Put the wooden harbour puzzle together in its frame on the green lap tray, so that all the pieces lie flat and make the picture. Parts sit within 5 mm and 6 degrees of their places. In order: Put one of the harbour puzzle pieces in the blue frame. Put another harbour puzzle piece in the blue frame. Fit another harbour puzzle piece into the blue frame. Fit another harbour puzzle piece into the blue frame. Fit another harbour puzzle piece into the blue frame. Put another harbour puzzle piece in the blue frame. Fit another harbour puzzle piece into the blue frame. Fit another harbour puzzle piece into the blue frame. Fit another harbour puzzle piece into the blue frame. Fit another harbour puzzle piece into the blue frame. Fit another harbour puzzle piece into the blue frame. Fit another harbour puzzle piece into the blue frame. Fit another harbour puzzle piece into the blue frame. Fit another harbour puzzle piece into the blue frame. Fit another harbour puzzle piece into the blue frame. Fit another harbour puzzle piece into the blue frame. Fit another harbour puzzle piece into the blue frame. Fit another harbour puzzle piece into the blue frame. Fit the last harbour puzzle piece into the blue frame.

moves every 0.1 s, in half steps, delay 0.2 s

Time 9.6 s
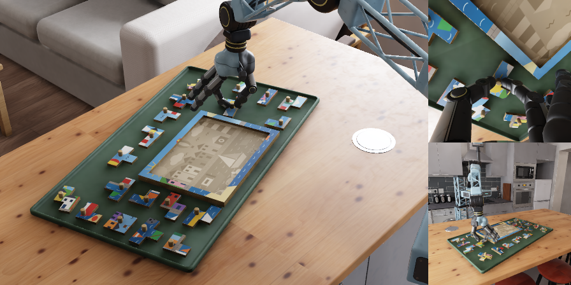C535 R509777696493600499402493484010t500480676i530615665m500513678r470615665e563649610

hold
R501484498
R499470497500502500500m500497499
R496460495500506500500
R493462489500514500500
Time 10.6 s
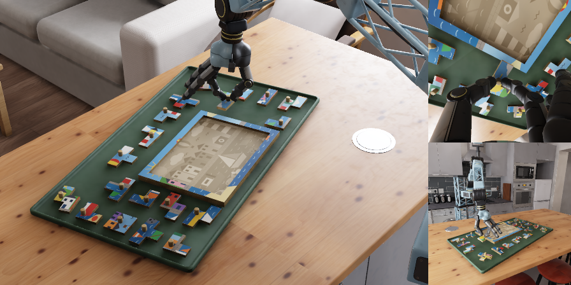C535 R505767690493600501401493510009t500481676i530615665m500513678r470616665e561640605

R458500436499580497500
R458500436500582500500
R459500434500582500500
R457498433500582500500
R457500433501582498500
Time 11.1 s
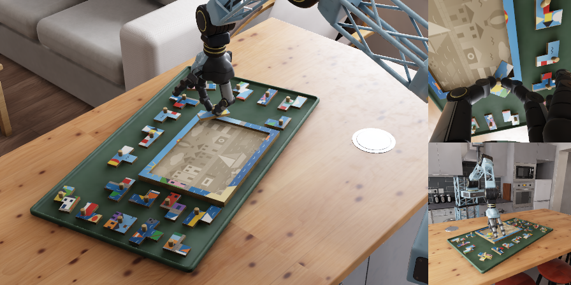C535 R493767672495600505438493578009t500481676i530616665m500513678r470616665e544634585

R456500435501582498500e439512420
R456500435498580499500e443518422
R458500436498580499500e451518427
R461502438501578498500
R461502438501578498500
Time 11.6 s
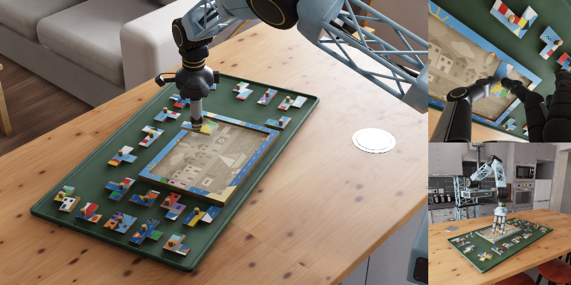C535 R483767656500600507500493600009t500481676i530616665m500513678r470616665e532635569

R458500438500578500500
R458500438500578500500
R460502440500578500500e464534433
R460500440500576500500e465538436
R462500443498570499500
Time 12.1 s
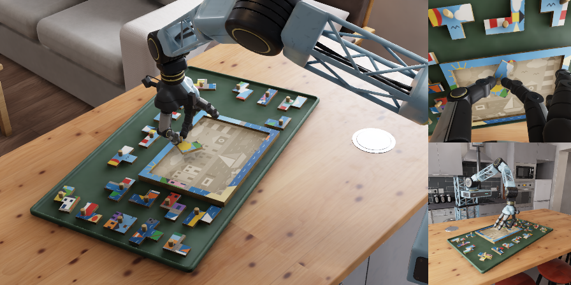C535 R472767640504600505566493575009t500481676i530616665m500513678r470616665e522641552

R469500452498562499500
R479504466500546500500
R484508476500530500500
R491512485500518500500
R496516495
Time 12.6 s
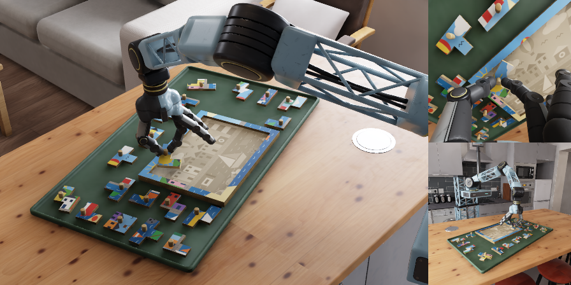C535 R464768628506600502595493529009t500481676i530616664m500513678r470616664e516648539

R500514500500502500500
R500508500
hold
R500500500
hold
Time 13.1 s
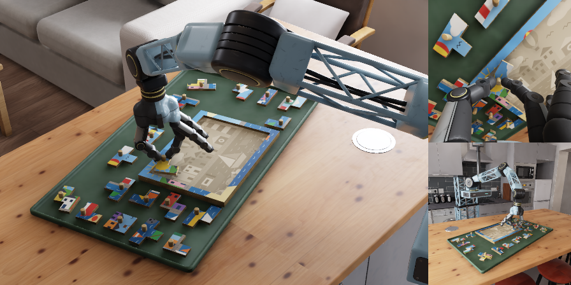C535 R463771626507600502597493523009t500481676i530616665m500513678r470616664e515650538

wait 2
R500490500
R500484500500502500500
R501482503497510501500
R500490504496520500500
R499494509493528500500
R500496507493530500500
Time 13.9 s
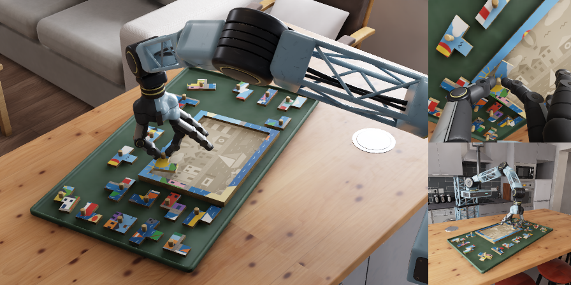C535 R463768626507600501598493520009t500481676i530616665m500513678r470616664e515649538

R501498506493524500500
R501506503494516501500
R499514502497510501500
R499516502
R500512500e495514497
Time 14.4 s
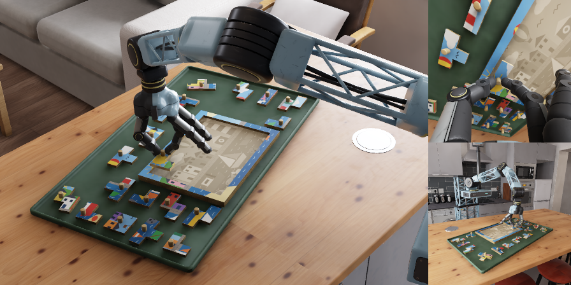C535 R463768628506600494600494499009t500481676i530616665m500513678r470616664e516651543

R500508500
R500504500
hold
hold
hold
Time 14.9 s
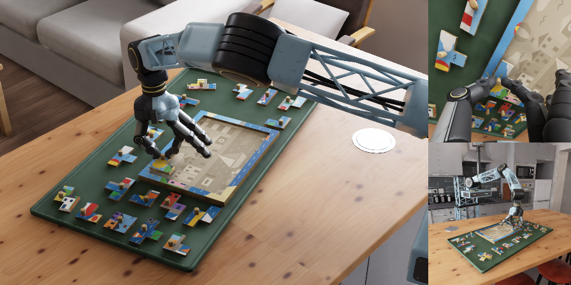C535 R463771628506600494600494497009t500481676i530616665m500513678r470616664e515654543

hold
R500502500
R503506499500502500500
R503510499
R500512500
R496510500
R494508499
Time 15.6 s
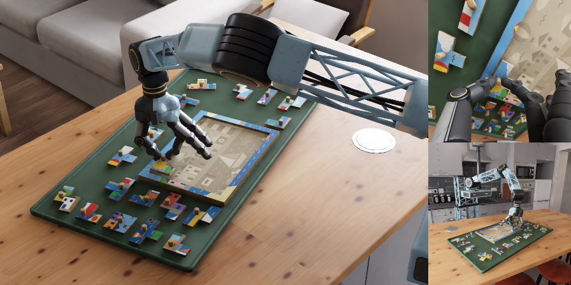C535 R463772628506600494600494496009t500481676i530616665m500513678r470616664e515654543

R497506498
R500508500
R500506500
hold
hold
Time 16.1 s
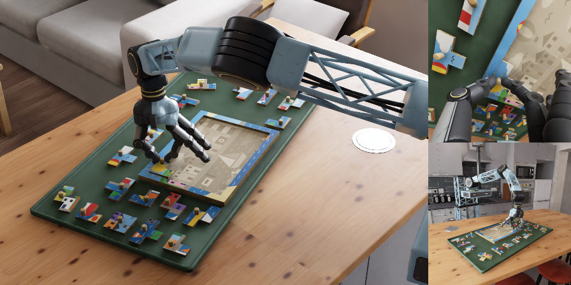C535 R462774628506600494600494496009t500481676i530616665m500513678r470616664e515656544

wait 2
Rt500501500m500498499
R500498500t500499500m500499500
Rm500501500
Rt500499500
Rt500499500m500502500
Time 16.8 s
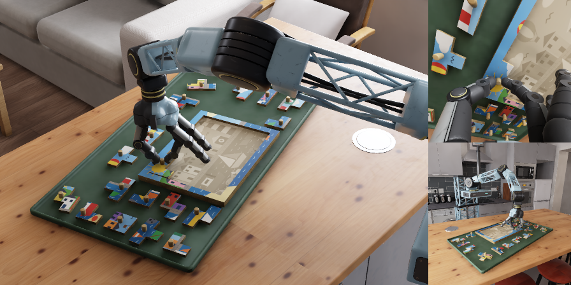C535 R462774628506600494600494496010t500480676i530616665m500513678r470616664e515656544

Rt500498500m500502500
Rt500495500m500505500
R502492501t500491500i500505496m500510500r500505496
R502482501i500507495m500510500r500507495
R496476514503494499500t500495500i500507494r500507494
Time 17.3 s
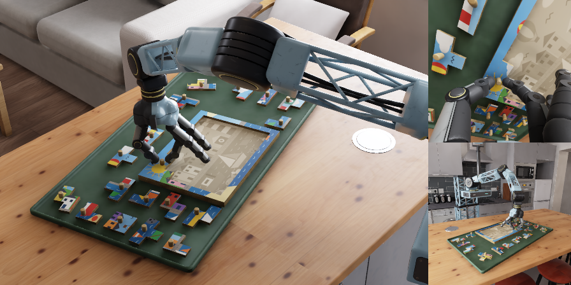C535 R462774628506600494600494496017t500477676i530616664m500517678r470616664e515656544

R488478538507488500500t500499500i500505496m500504500r500505496
R481484564514482500500i500503497r500503497
R476490579518476502500i500505496r500505496
R477494582518474502500
R479496579518476502500i500503497r500503497
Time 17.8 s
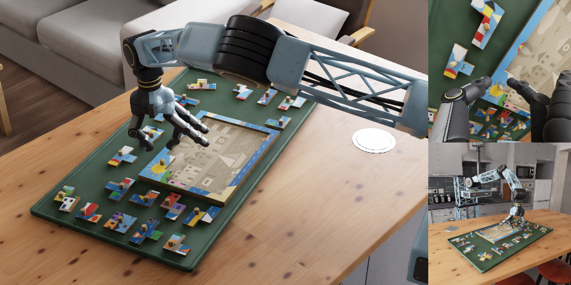C535 R459769639506600503599494508031t500472676i530622659m500526678r470622659e516658548

R481502564515482502500i500501499r500501499
R487504544511488502500
R493506526508492503500
R498506515
R497504505502498501500
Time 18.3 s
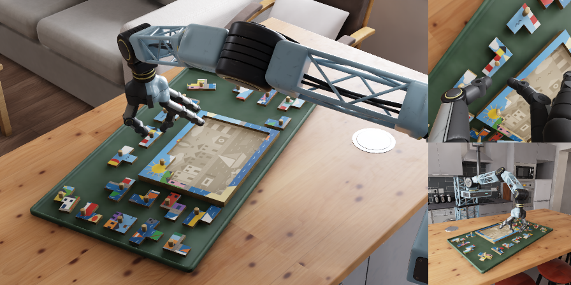C535 R455769654505599514597492522031t500472676i530625657m500526678r470625657e517664555

R499502502
hold
hold
hold
hold
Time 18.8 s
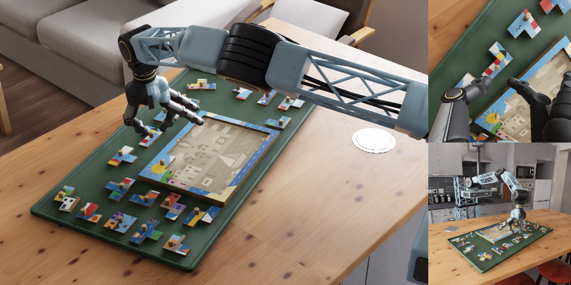C535 R454770655504599515597493523031t500472676i530625657m500526678r470625657e517665556

R500500500
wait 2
R496508510t500502500m500498500
R492516521t500505500m500495500
R492524528
R493528526t500505500m500495500
R494524517t500505500m500495500
R496518510t500505500m500495500
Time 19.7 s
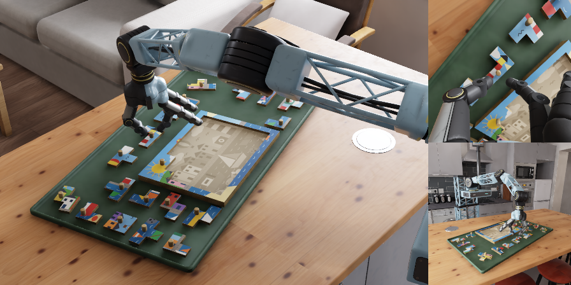C535 R453773658504599515597492523025t500475676i530625657m500523678r470625657e518670560

Rt500505500m500495500
R502502501t500504500m500495500
Rt500504500m500495500
Rt500504500m500495500
R500502500t500501500i500499501m500497499r500499501
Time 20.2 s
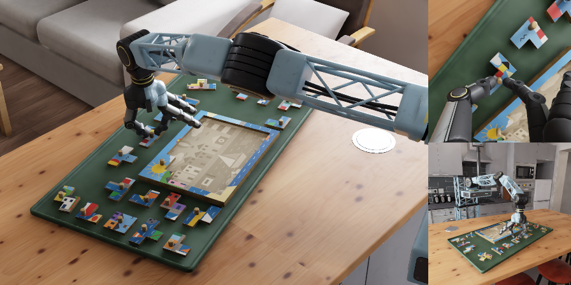C535 R452777661504599515597493523011t500482675i530625657m500516678r470625657e519674564

Ri500496503m500497498r500496503
Ri500495504r500495504
Ri500495504r500495504
R500500500i500495504r500495504
R500488500
R502472501500498500500
R506460501500494500500e499474487
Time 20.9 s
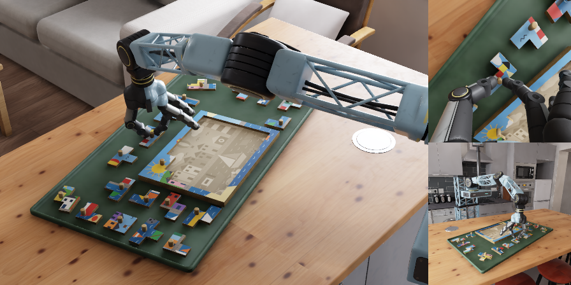C535 R452777661503599515597493523009t500483676i530619661m500515678r470619661e519674564

R514458504500486500500
R530468509500470500500
R547480515500454500500
R564490519500440500500i500499501r500499501e526414519
R571496523500432500500e551396546
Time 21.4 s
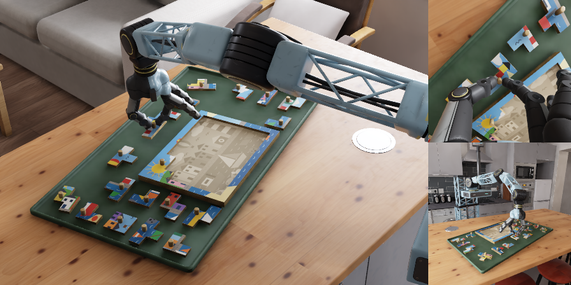C535 R455768662502599516594493535009t500483676i530617663m500515678r470617663e519666562

R572498524500428500500e570396570
R572498521500428500500e575412576
R567496521500430500500e574430570
R567496521500430500500
R569498522497430501500
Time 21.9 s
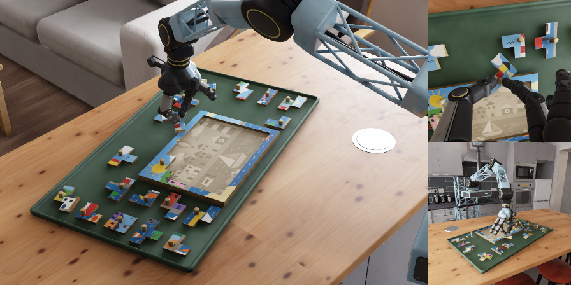C535 R473767668492599514557493582009t500483676i530616664m500515678r470616664e532642574

R569500522497432501500
R568500524500434500500
R557502519500444500500
R541502514498458499500
R525510509497474501500
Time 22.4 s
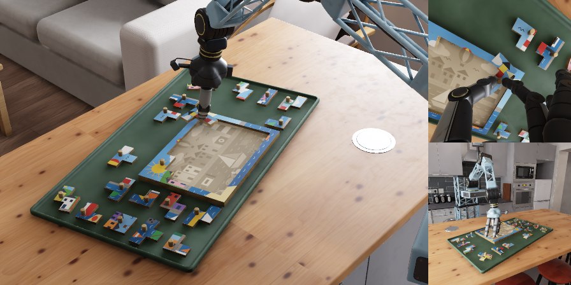C535 R490767673486599507497492600009t500483676i530616664m500515678r470616664e550631590

R514516504497488501500
R506516501500496500500
R500510500
R498506499
hold
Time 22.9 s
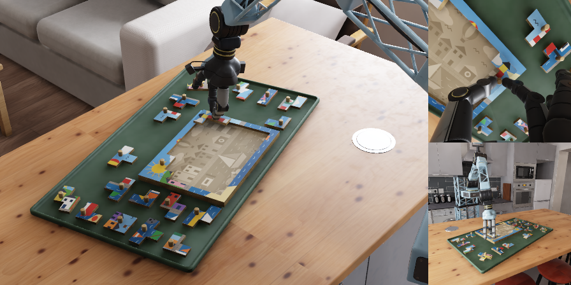C535 R497770675485599503475493597009t500483676i530616664m500515678r470616664e557631596

hold
hold
hold
hold
R505500503496498500500
R506502506493496500500
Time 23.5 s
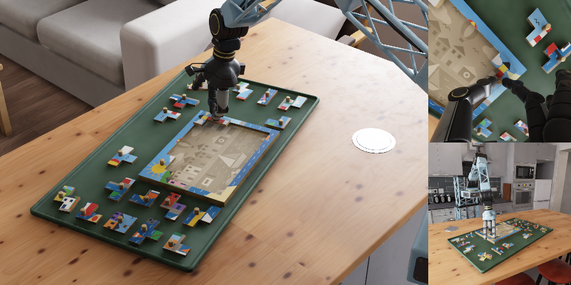C535 R497771675485599503475493597009t500483676i530616664m500515678r470616664e557632596

R506504506494496501500
R503506502497498501500
R500508500
R498510499
R498510503
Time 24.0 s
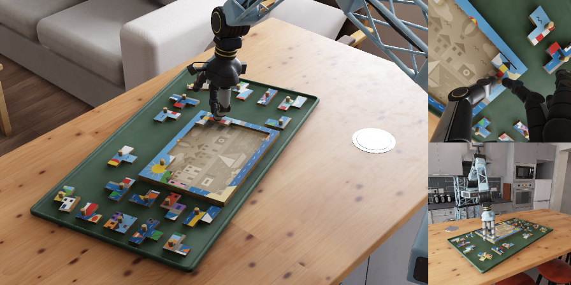C535 R498772676485599499473497596009t500483676i530616664m500515678r470616664e558634599

R499506506
R500506504
R501506503
R500506500
R500502500
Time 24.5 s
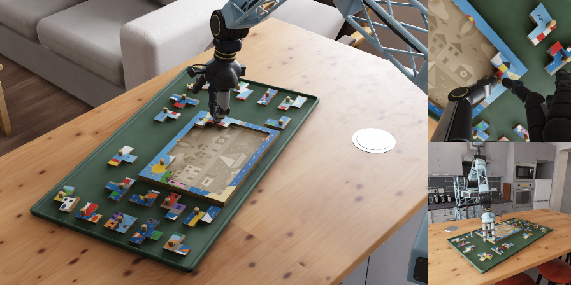C535 R497774677485599499473497596009t500483676i530616664m500515678r470616664e558636600

Rm500499500
hold
hold
Rt500501500
R500498500t500499500m500499500
Rm500501500
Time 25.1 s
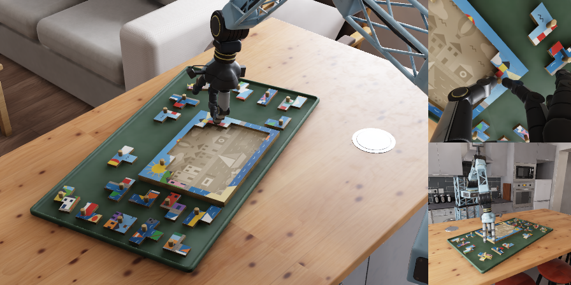C535 R497774677485599499473497596009t500482676i530616664m500515678r470616664e558636600

Rt500499500
R500500500t500499500m500502500
Rt500498500
Rt500495500i500501500m500505500r500501500
R500498500t500492500i500504496m500509500r500504496
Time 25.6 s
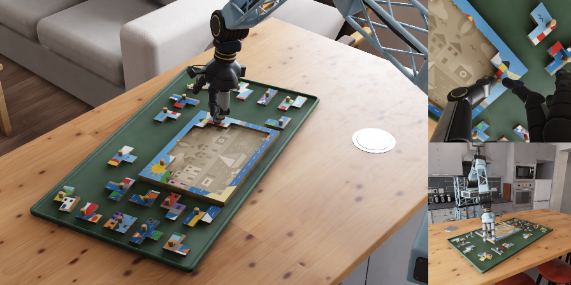C535 R497774677485599499473497596012t500481676i530616664m500516678r470616664e558636600

R500488500t500492500i500506495m500509500r500506495
R498480499i500507494r500507494
R492478495500498500500
R481482488500494500500
R460488477500488500500i500502499r500502499
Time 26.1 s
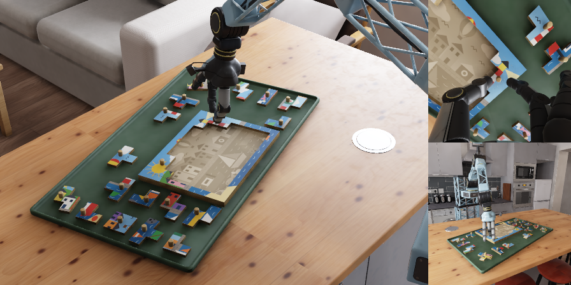C535 R497772677484599499473497596030t500472676i530622659m500525678r470622659e558635600

R439492466501482498500
R414496453503476499500
R396498444502472501500
R387498439502470501500i500501499r500501499
R384500437502468501500
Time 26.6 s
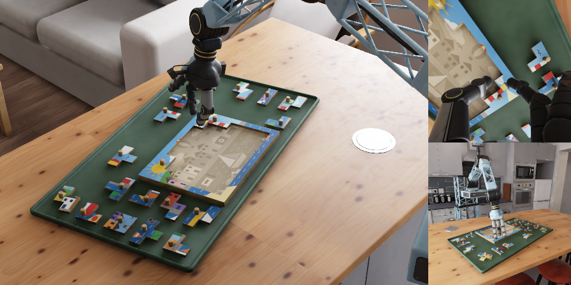C535 R482769669485599498458496591031t500472676i530624658m500526678r470624658e553636596

R379500433502468501500
R383502434502468501500i500502498
R396500444503472502500
R414500453503476502500
R435500464501482503500
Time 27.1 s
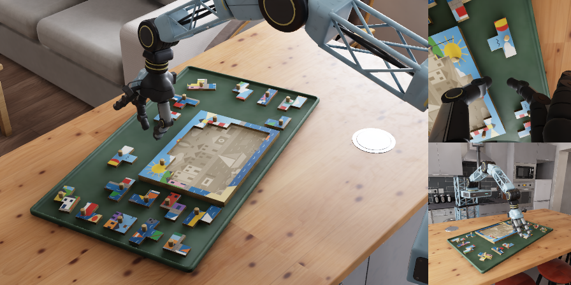C535 R451769652486599495434495575031t500472676i530623658m500526678r470623658e540648588

R457504475499488502500
R476504490499494502500
R489504495501496503500
R497502498
R498502499500500500500
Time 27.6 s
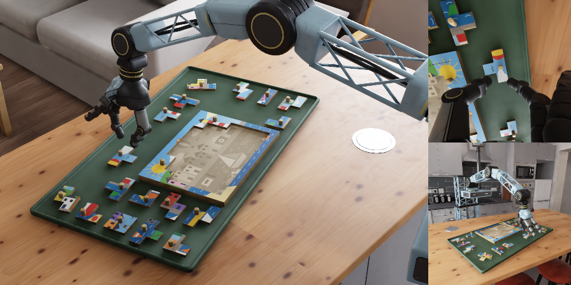C535 R438770645486599494425494566031t500472676i530623659m500526678r470623658e533659584

hold
hold
hold
hold
hold
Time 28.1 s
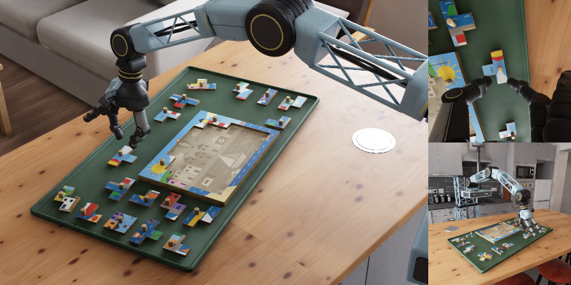C535 R437770645486599494425493566031t500472676i530623659m500526678r470623658e533660584

R493508493t500502500i500502498m500498500
R485516486t500506500m500495500
R481524481m500495500
R482526484t500506500m500495500
R489522488t500506500m500495500
R494518494t500506500m500495500
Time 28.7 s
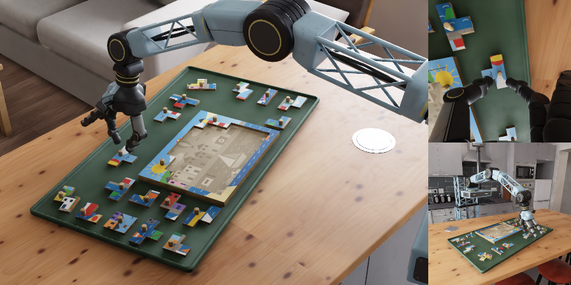C535 R435773642486599494425494566024t500475676i530622659m500522678r470623658e531663583

R498510499t500506500m500495500
Rt500506500m500495500
R500502500t500505500m500495500
Rt500501500m500498499
Rt500501499i500501499m500496498r500499500
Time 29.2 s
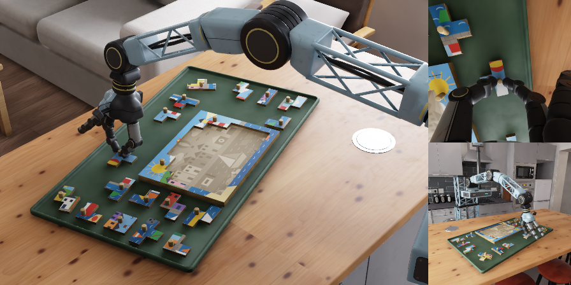C535 R433777641486599494425493566010t500483676i530622659m500516678r470623658e530666582

Ri500499500r500498501
Ri500499501r500498502
hold
R500500500
R500488500i500501499r500501499
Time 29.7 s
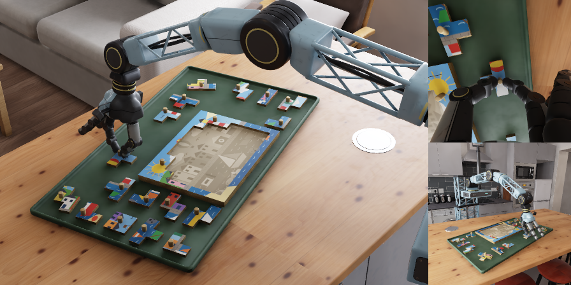C535 R433777641486599494425493566009t500484676i530618663m500516678r470618663e530666582

R502472501
R508460503
R519458507i500499501m500497499
R542470517
R564480526
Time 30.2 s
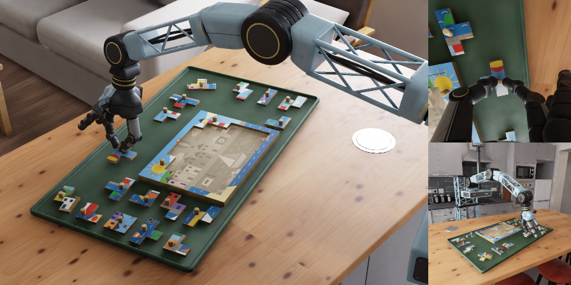C535 R434772641486599494425493566009t500484676i530620661m500516678r470617664e531662582

R586490535
R601494542
R613498545500502500500
R617500547
R607500544
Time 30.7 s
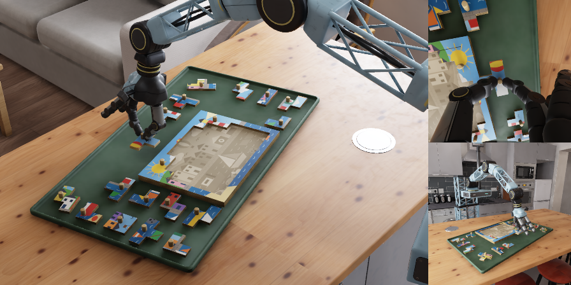C535 R452768648485599494425493566009t500484676i530619662m500516678r470617664e540645587

R590500537
R564502526
R543506518
R524514508
R512518503
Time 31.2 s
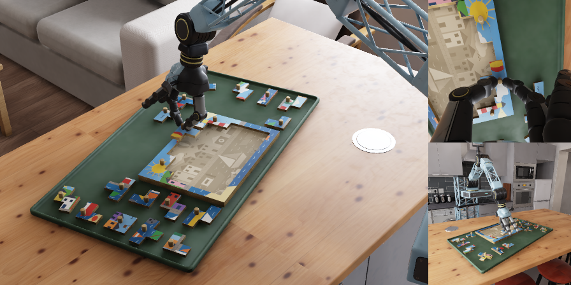C535 R477768659485599494426492567009t500484676i530619662m500516678r470617664e553633594

R504514500
R502508501
hold
hold
hold
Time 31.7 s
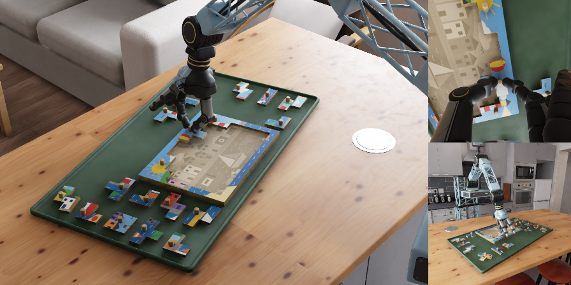C535 R481771660485599494426493566009t500484676i530619662m500516678r470617664e554634596

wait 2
R500502500
R503504499
R503508499
R500510500
R499510502
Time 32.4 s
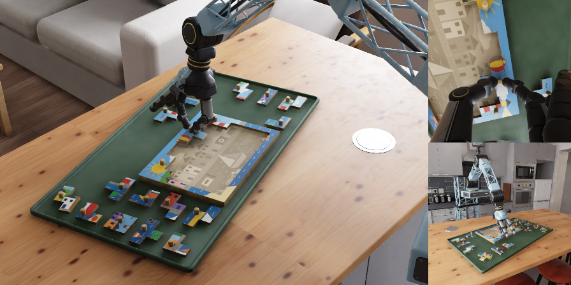C535 R481772660485599494426493566009t500484676i530619662m500516678r470617664e554635596

R498508503
R498508503
R500508500
hold
hold
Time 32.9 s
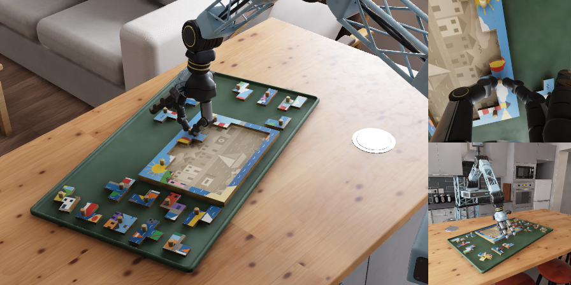C535 R480774660485599494426493566009t500484676i530619662m500516678r470617664e554637597

hold
R500502500
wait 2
R500500500t500501500m500498500r500501499
Rt500499500m500499500r500501500
Rm500501500
Rt500499500r500501499
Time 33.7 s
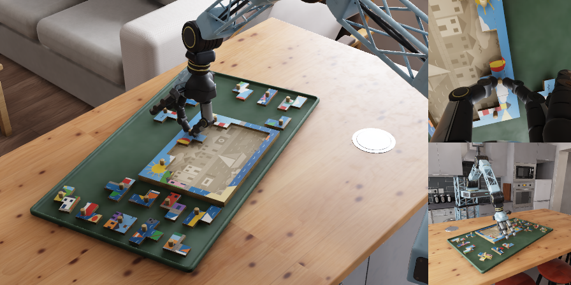C535 R480775660486599494426493566009t500484676i530619662m500516678r470616664e554637597

Rt500498500m500502500
Rr500499501
Rt500493500m500505500r500500501
R500492500t500488500i500503497m500508500r500504497e495496492
R500482500t500486500i500504496m500508500r500506495
R497476505501496498500t500491500i500505496r500506495
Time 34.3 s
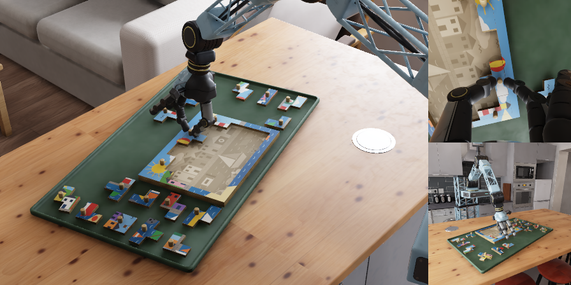C535 R480775660485599494426493566016t500480675i530619662m500519678r470617664e554637597

R493476515504490498500t500497500r500505495
R479484534509476494500t500501500
R465490556516460489500i500505496r500503497
R450496580525444487500r500503497
R439498601531432489500r500503497
